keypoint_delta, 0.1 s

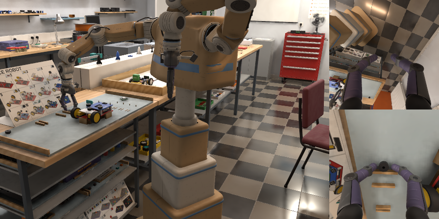R -522 562 1647, 0 100 0, 89 0 -45, 34, tips 0 -25 146, 0 25 147. L 25 287 1044, 0 100 0, -9 0 -100, 31, tips 0 24 146, 0 -23 147. Base. Camera 588, 0 32 95, 100 -2 0

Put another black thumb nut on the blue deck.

R500500500509500496491501505t500505500i500495500 L500500500500500496500500504t500500500i500500500 B500500500
